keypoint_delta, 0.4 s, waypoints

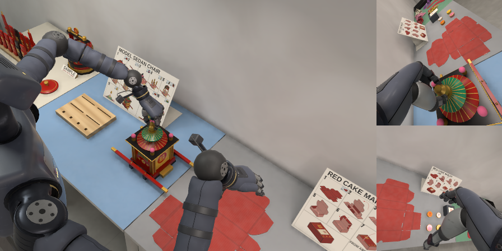R 168 803 510, 0 100 0, 89 0 45, 96, tips 15 -12 123, 21 106 124, 4 106 125, -13 107 122, -28 104 102. L -93 1096 1015, 0 100 0, -83 0 56, 11, tips 15 -29 124, 15 -64 126, 7 -45 63, -10 -43 56, -22 -42 51. Camera 1353, 4 73 68, 100 -6 0

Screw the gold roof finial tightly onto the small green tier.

R501500500 L500500500522500502478500497t501487496i502515496m500500500r500500500l500500500
